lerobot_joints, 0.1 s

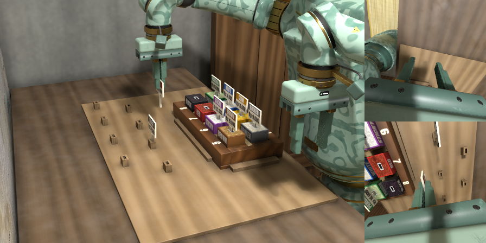R joints 120 39 -96 101 -115 113 -64, 529 -189 141, 1 0 -100, 100 -2 1, 3. L joints 122 69 -88 133 149 -122 16, 393 265 159, 0 1 -100, 100 -2 0, 45. Torso joints 209. Base. Camera 865 855 541, -32 -85 -42, -93 36 -1
{"right_j1.pos": 120.5, "right_j2.pos": 39.0, "right_j3.pos": -95.7, "right_j4.pos": 101.5, "right_j5.pos": -114.9, "right_j6.pos": 112.9, "right_j7.pos": -63.8, "right_grip.pos": 3, "left_j1.pos": 122.4, "left_j2.pos": 69.2, "left_j3.pos": -88.4, "left_j4.pos": 132.7, "left_j5.pos": 149.3, "left_j6.pos": -122.2, "left_j7.pos": 16.1, "left_grip.pos": 41, "t1.pos": 208.9, "forward.pos": 0.0, "left.pos": 0.0, "turn_left.pos": 0.0}

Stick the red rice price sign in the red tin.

{"right_j1.pos": 121.1, "right_j2.pos": 38.7, "right_j3.pos": -92.4, "right_j4.pos": 110.9, "right_j5.pos": -113.2, "right_j6.pos": 114.6, "right_j7.pos": -54.4, "right_grip.pos": 0, "left_j1.pos": 122.4, "left_j2.pos": 69.2, "left_j3.pos": -88.4, "left_j4.pos": 132.8, "left_j5.pos": 149.3, "left_j6.pos": -122.2, "left_j7.pos": 16.2, "left_grip.pos": 41, "t1.pos": 208.8, "forward.pos": 0.1, "left.pos": 0.0, "turn_left.pos": 0.0}
